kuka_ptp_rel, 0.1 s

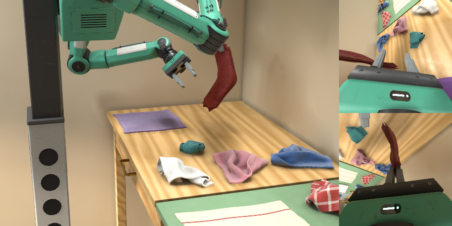R joints 61 -5 -67 81 37 -113 -72, 584 109 499, 26 -19 -95, 63 78 2, 6. L joints -7 24 -10 115 73 -66 -113, 449 129 376, 26 -83 -49, -69 19 -70, 55. Torso joints 885. Base. Camera -136 -1748 846, 25 92 -30, 97 -26 0

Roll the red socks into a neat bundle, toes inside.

R: PTP_REL {A1 2.05, A2 0.24, A3 -1.35, A4 0.16, A5 1.84, A6 0.11, A7 -0.24}
R: GRIP(4.8)
L: PTP_REL {A1 0.06, A2 0.25, A3 -0.56, A4 -0.13, A5 -1.07, A6 1.10, A7 -3.28}
SET_torso({t1 2.1})
